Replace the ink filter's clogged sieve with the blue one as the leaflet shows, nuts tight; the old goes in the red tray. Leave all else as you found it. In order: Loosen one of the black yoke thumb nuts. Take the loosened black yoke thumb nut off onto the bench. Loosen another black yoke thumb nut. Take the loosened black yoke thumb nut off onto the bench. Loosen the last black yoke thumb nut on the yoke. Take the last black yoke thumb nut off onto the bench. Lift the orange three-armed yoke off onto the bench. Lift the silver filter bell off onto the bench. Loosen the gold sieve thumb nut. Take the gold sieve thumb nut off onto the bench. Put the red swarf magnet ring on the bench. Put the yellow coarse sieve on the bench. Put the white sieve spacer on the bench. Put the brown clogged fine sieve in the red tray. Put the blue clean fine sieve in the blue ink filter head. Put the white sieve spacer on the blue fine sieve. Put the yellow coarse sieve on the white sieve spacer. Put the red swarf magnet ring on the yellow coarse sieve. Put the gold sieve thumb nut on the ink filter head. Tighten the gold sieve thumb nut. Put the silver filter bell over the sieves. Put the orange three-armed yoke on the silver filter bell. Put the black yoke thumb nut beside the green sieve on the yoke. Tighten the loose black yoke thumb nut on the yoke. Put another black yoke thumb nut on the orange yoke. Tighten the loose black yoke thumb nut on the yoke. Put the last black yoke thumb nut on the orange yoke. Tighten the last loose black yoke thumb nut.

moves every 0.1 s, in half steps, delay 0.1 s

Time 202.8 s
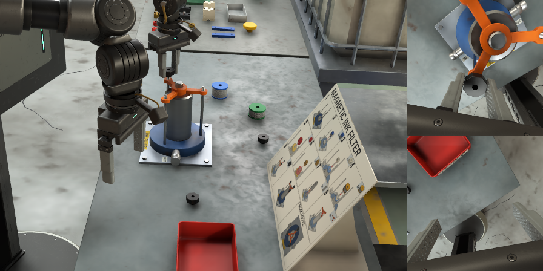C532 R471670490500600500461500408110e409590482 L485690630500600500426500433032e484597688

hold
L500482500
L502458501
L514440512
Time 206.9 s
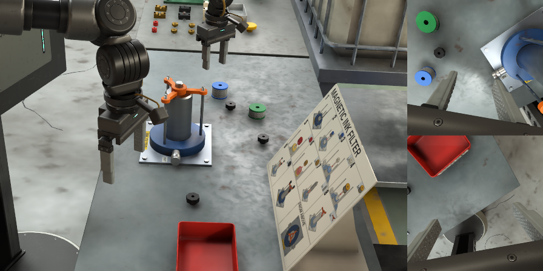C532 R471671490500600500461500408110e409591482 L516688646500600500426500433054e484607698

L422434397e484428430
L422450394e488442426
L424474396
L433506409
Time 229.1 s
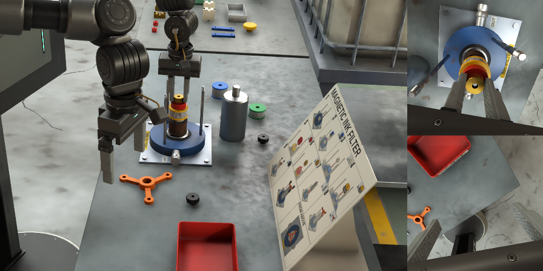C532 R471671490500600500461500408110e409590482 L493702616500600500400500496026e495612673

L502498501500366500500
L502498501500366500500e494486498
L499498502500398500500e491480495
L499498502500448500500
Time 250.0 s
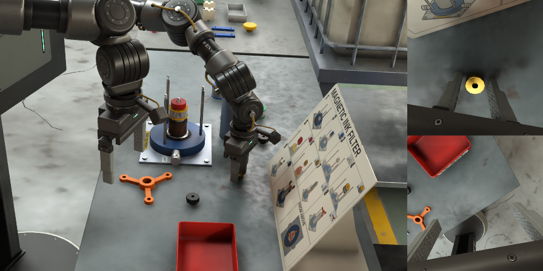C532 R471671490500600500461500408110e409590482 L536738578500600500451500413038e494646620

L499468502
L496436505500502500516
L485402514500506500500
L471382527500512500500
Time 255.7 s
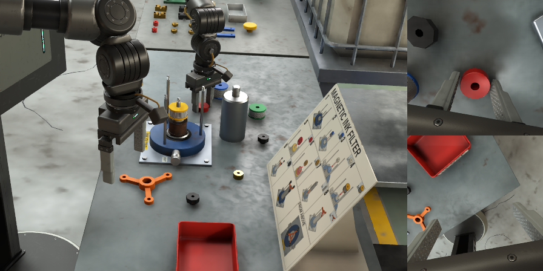C532 R471670490500600500461500408110e409591482 L511738668500600500426500433053e484640715

hold
L500480500
L500452500500504500512
L498412490500520500500
L491382476500540500500
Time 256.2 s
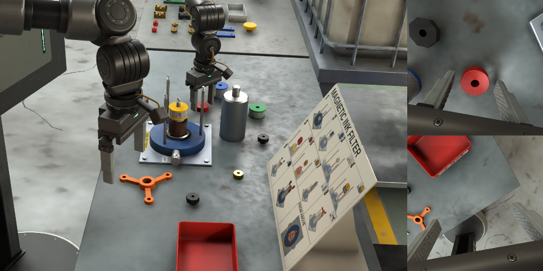C532 R471671490500600500461500408110e409591482 L511734668500600500426500433066e483638715

L484364454500554500500e496420483
L479364436502560501500e503402463
L472372420502560501500e505388443
L469378409502562501500e504390432
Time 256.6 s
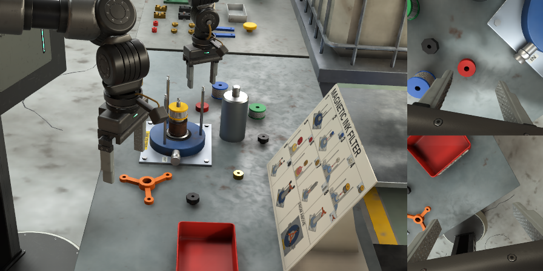C532 R471670490500600500461500408110e409591482 L509711661501600499409500459066e482625713

L465390400502560501500e501392421
L462396392502562501500e495394408
L458408384502560501500e494404401
L457418377502560501500e496420395
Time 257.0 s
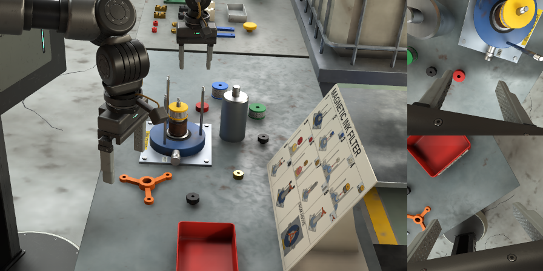C532 R471671490500600500461500408110e409591482 L503689643500600500400500498066e483604699

L458448381499560502500e502446401
L464482396499560502500
L474538429499548502500
L489586464499532502500
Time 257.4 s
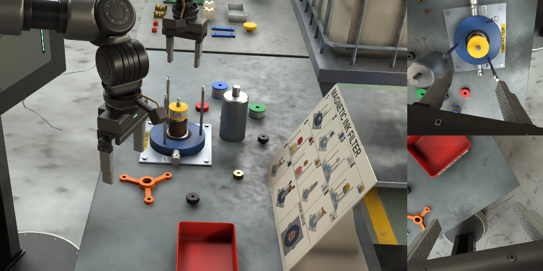C532 R471671489500600500461500408110e409591482 L495678621500600501407500537066e483592680

L498626490499516502500
L500642500
L499630502
L499602502
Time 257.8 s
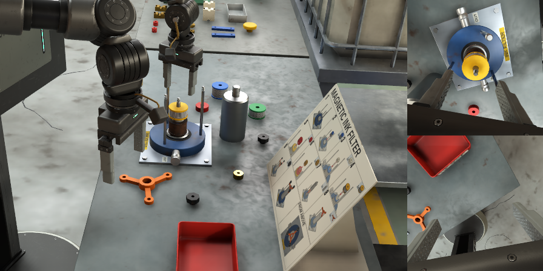C532 R471670490500600500461500408110e409591482 L493698616500600501414499551066e491604672

L499562502
L500528500
hold
hold
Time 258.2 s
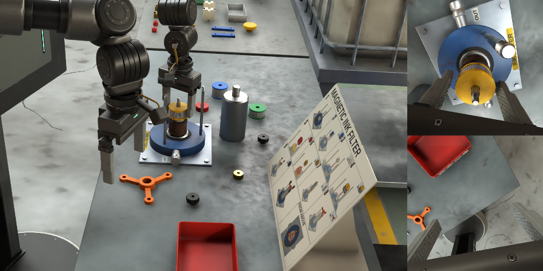C532 R471671490500600500461500408110e409591482 L493712616500600500414500550066e496614670

hold
L499498502500500500460
L499498502500500500460
L500500500500500500460
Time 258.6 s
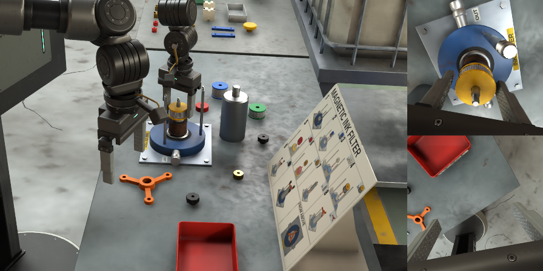C532 R471671490500600500461500408110e409591482 L493712616500600500414500550056e496614670

L500500500500500500490
L500492500500500500490
L500470500500500500490
L500440500
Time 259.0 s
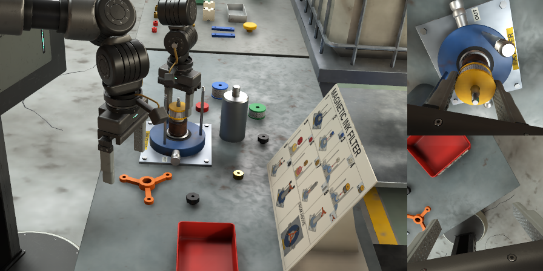C532 R471671490500600500461500408110e409591482 L493711616500600500414500550053e496614670

L498404499e468434515
L498378499
L500368497
L505380488
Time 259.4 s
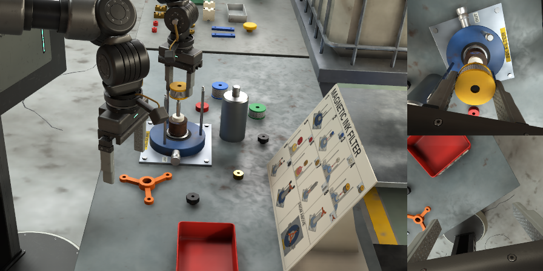C532 R471670490500600500461500408110e409591482 L493693616500600500414500550053e491603673

L519408463
L532446433e487466430
L547486401e503490394
L556520384e513514376
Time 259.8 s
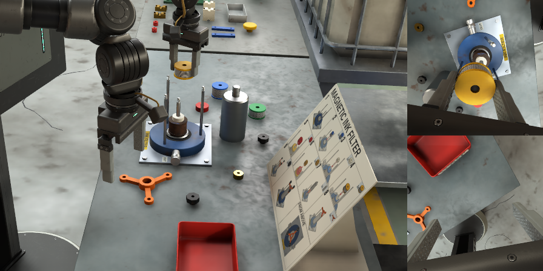C532 R471670490500600500461500408110e409591482 L497677608500600500414500550053e485593669

L556550382e519536373
L555570389
L550586400
L546598408
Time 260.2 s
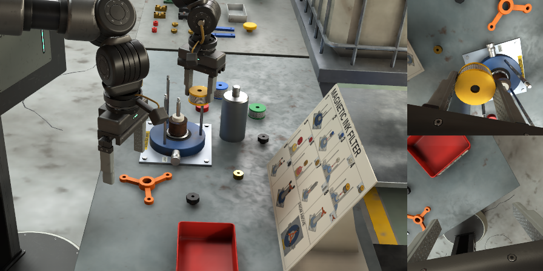C532 R471671489500600500461500408110e409591482 L508686586499600501414499550053e488598645

L539610420
L532620430
L526628446
L523634459
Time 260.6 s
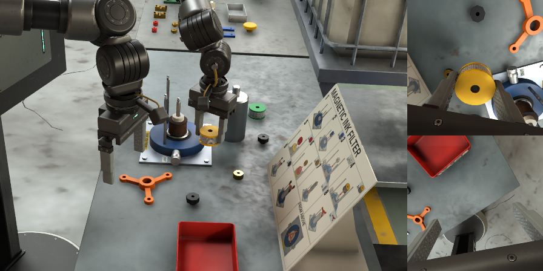C532 R471671489500600500461500408110e409591482 L515707571499600501414499550053e491614626

L514632475e504594456
L509618484e502586467
L502588494e505572486
L500558500
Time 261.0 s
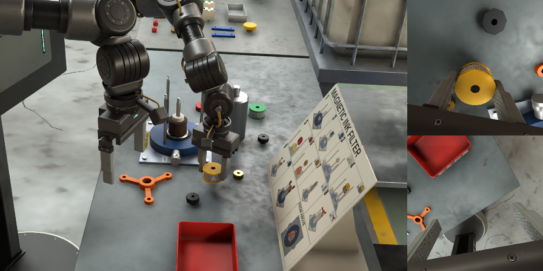C532 R471671490500600500461500408110e409591482 L518731566499600500414499550053e491632616

L500528503
hold
hold
hold
L500500500500500500513
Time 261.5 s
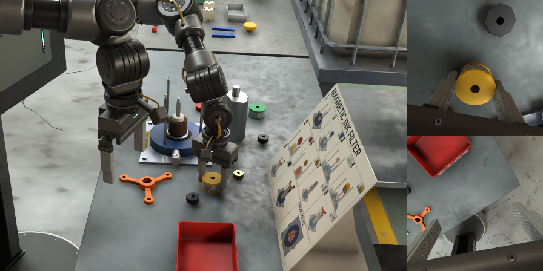C532 R471671490500600500461500408110e409590482 L518736566500600500414500550053e492639616

hold
hold
hold
L500492500
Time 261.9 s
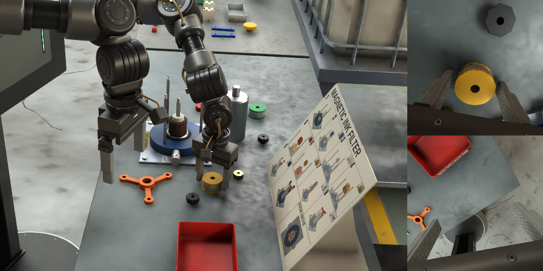C532 R471671490500600500461500408110e409590482 L518736566500600500414500550066e492639616

L500470500
L497438503
L494402510
L489376522500500500480
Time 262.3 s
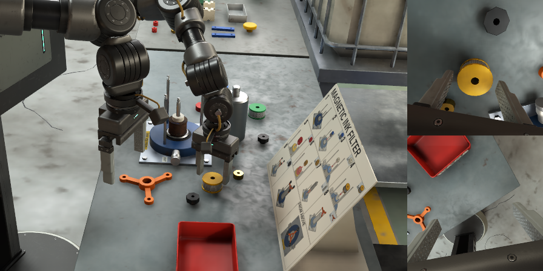C532 R471671489500600500461500408110e409590482 L518729566500600500414500550066e492635617

L481366539
L472370556
L466378572e496404584
L463384582e490408593
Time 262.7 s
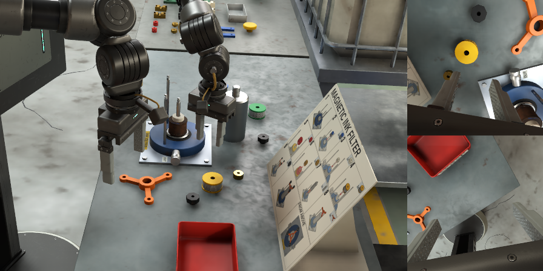C532 R471671490500600500461500408110e409591482 L514704574501600500414501550046e493618628

L458392591e485412602
L452402597e474412605
L449412604e467420610
L445424611
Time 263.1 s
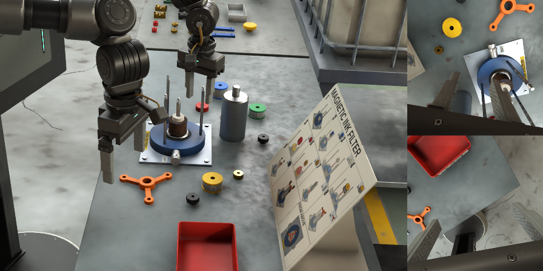C532 R471671490500600500461500408110e409590482 L506684591501600499414501550046e490600647

L444446616
L447478608
L461528583
L476574551
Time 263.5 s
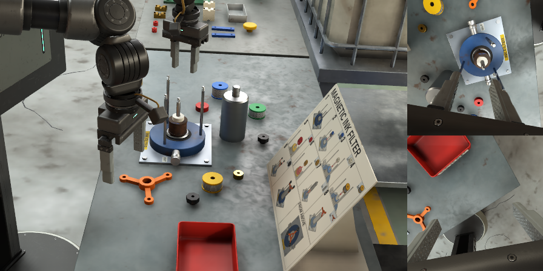C532 R471670490500600500461500408110e409591482 L495675612501600499414501550046e485592670

L489616522e537560503
L498634506e547578486
L497642500e551594475
L497634500e545596479
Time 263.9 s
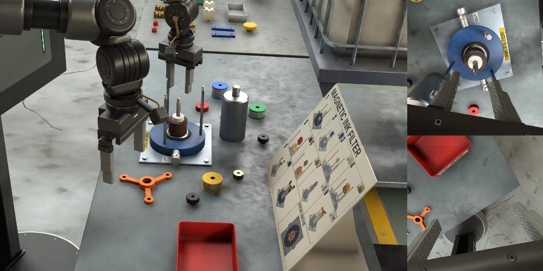C532 R471671489500600500461500408110e409591482 L493697616500600500414500550046e490603674

L499610502
L502576501
L500538500
hold
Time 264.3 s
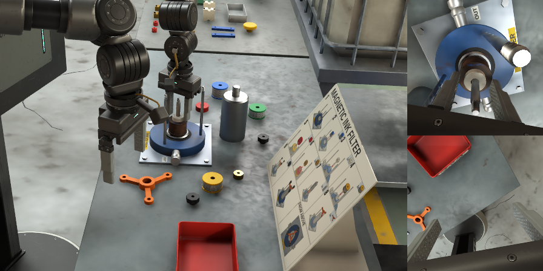C532 R471671490500600500461500408110e409591482 L493716616500600500414500550046e497618670

hold
hold
L500498500500500500460
L500500500500500500460
L500500500500500500460
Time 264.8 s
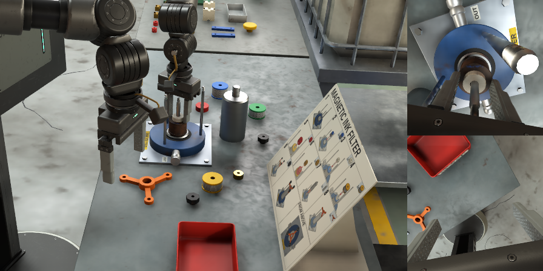C532 R471670490500600500461500408110e409591482 L493717616500600500414500550046e498619670

L500500500500500500465
hold
L500482500
L500458500
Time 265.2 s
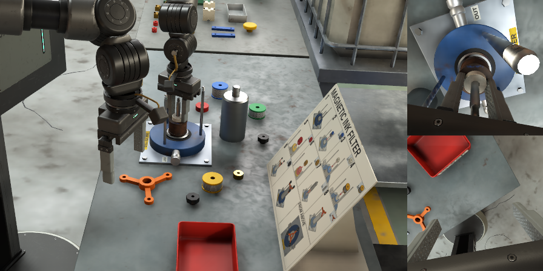C532 R471670490500600500461500408110e409591482 L493717616500600500414500550032e498619670

L500418500
L498386499e467422516
L500366500e457410518
L499364502e453412520
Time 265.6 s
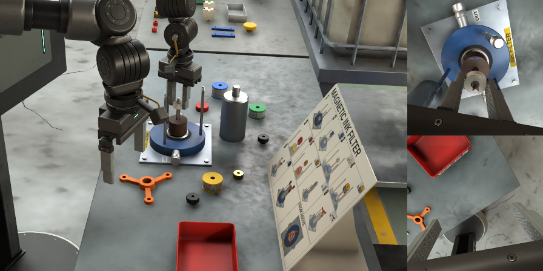C532 R471671490500600500461500408110e409591482 L493704616500600500414500550032e494611673

L499382523e451426534
L499410550e447436554
L499458587e454468582
L496500616
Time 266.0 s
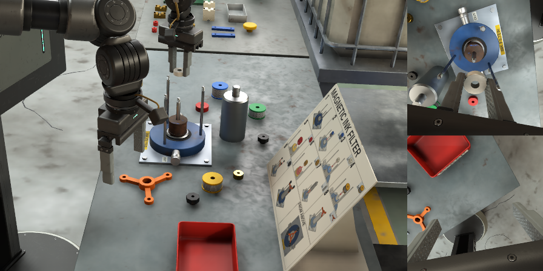C532 R471671489500600500461500408110e409590482 L493681620500600500414500550032e485595680

L496540629
L497562628
L498580618
L496590608e482578593
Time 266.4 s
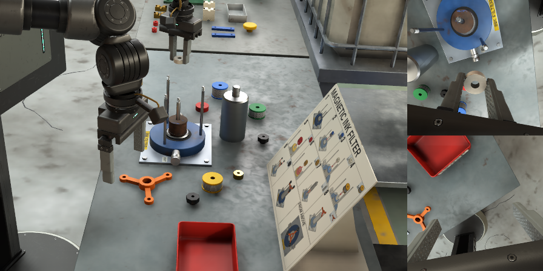C532 R471670490500600500461500408110e409591482 L492685643500600499414500550032e479601701

L495598600e481580579
L496606590e482590572
L498616578
L497624567
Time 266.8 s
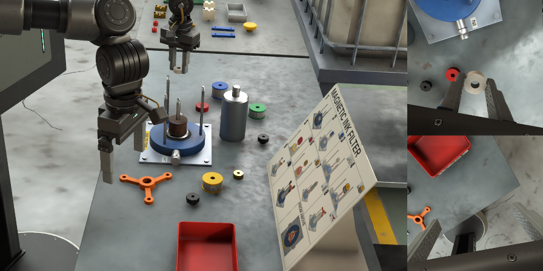C532 R471670490500600500461500408110e409590482 L491704662499600500414500550032e476617718

L499626550
L498622533e501582517
L500600516e507570504
L500570506e507554498
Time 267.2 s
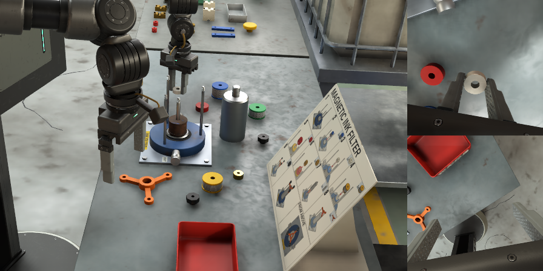C532 R471670490500600500461500408110e409590482 L491728673499600500414499550032e475634725

L501538498e504530498
hold
hold
L500500500
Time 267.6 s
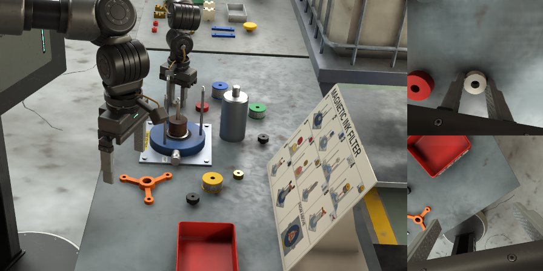C532 R471671490500600500461500408110e409591482 L491738674500600500414500550032e475641725

hold
L500500500500500500514
hold
hold
L500500500
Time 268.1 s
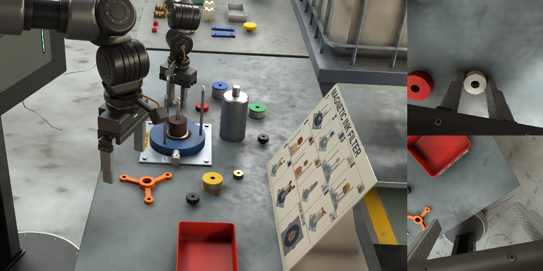C532 R471670490500600500461500408110e409591482 L491738674500600500414500550040e475642725

L500492500
L500468500
L500436494500500500520
L500400482
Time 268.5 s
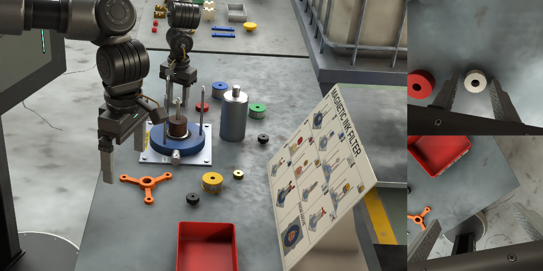C532 R471671490500600500461500408110e409591482 L491736674500600500414500550046e475641726

L502376464
L503364445e517410462
L502368428e523382440
L501374413e523372422
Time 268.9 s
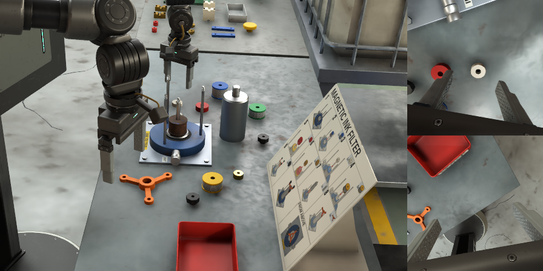C532 R471670490500600500461500408110e409591482 L491714668500600499414501550066e475631724

L501382405e518380412
L503390396e512382404
L504396389e508394397
L504406381e508410390
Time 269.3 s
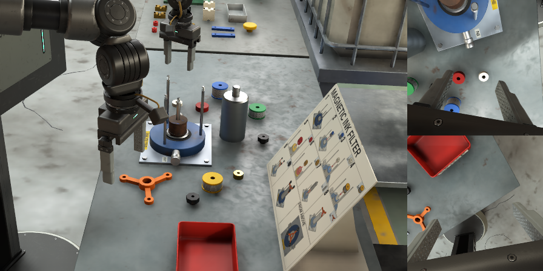C532 R471670490500600500461500408110e409591482 L492691650500600500414500550066e479607708

L503422375e510430386
L503448375
L503484388
L503536418
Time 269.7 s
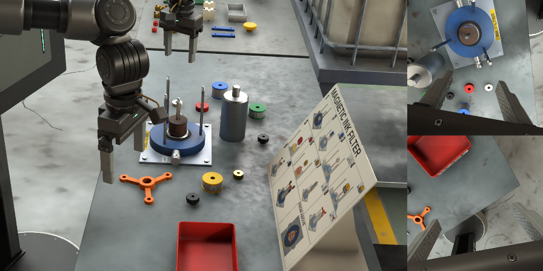C532 R471671490500600500461500408110e409591482 L493676627500600501414500550066e480592686

L503586454
L502626486
L501644498
L500650503
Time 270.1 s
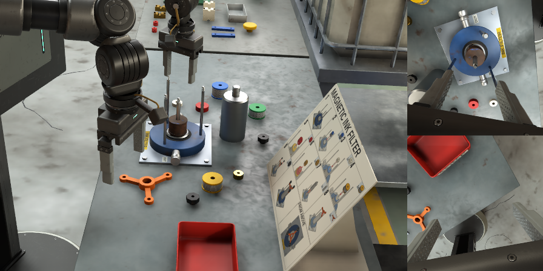C532 R471671489500600500461500408110e409591482 L493689616500600501414499550066e488599674

L499640502
L499616502
L500582503
L500544503
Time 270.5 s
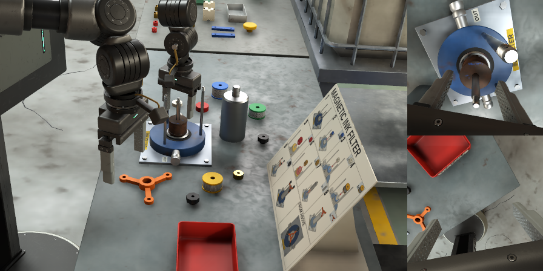C532 R471671490500600500461500408110e409591482 L493715616499600501414499550066e497617669

hold
L499500502
hold
L500500500500500500460
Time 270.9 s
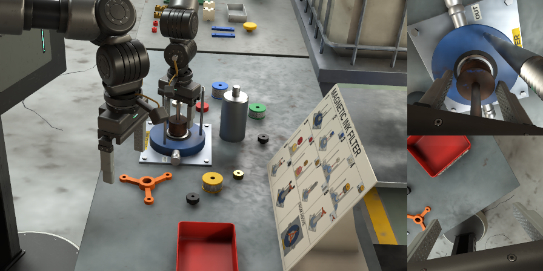C532 R471670490500600500461500408110e409591482 L493721616500600500414500550066e499621669

L500500500500500500460
L500500500500500500460
L499498502500500500490
L500498500500500500490
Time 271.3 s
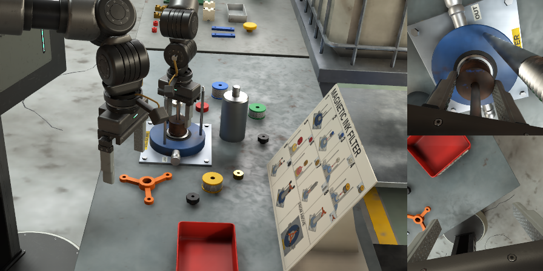C532 R471671490500600500461500408110e409591482 L493721616500600500414500550053e499621669

L500482500500500500490e494480500
L500460500
L500422500
L500392500
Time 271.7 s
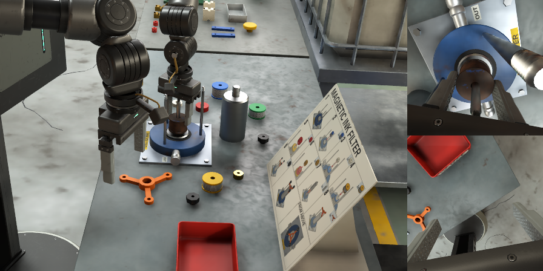C532 R471671490500600500461500408110e409590482 L493717616500600500414500550053e498618669

L500372500
L500364500e453410523
L501362498
L501360496
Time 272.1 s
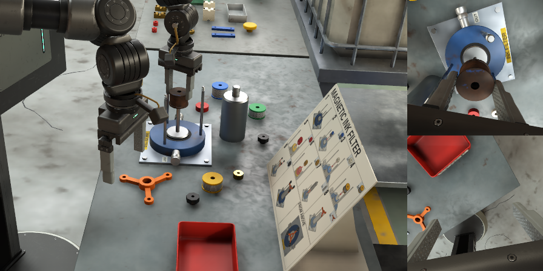C532 R471670490500600500461500408110e409590482 L493695616500600500414500550053e491604674

L509380478e449420485
L521408455e456428453
L540456424e480460416
L553500400
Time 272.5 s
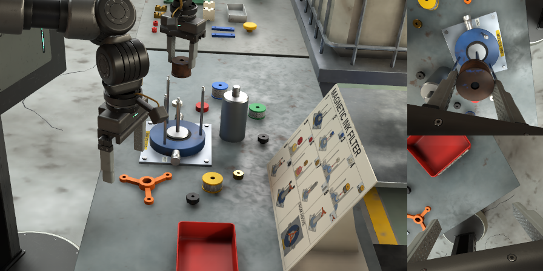C532 R471670490500600500461500408110e409590482 L495672613500600500414500550053e482588672

L558542391
L556566394
L550584403
L548594409
